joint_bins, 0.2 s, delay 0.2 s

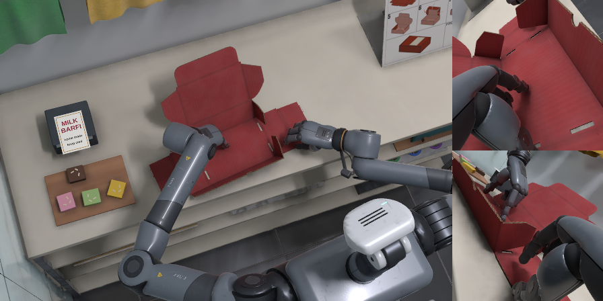R joints -2 66 -41 128 18 -14 28, 460 -127 27, 32 32 -89, 63 63 45, 14, tips 16 24 124, 25 66 125, 6 44 75, -13 40 67. L joints 40 51 -48 105 78 -64 -31, 536 110 18, 0 9 -100, -18 98 9, 72, tips 17 13 122, 29 -107 123, 6 -44 75, -13 -40 67. Torso joints 671. Base. Camera -21 435 1779, 29 -20 -94, -42 -91 6

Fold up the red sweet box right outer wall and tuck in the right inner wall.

128 128 128 128 128 127 128 37 128 128 128 128 128 128 128 128 128 128 128 128 128 128 128 128 128 128 128 184 128 128 128 128 128 128 128 128 128 128 128 128 128 128 128 128
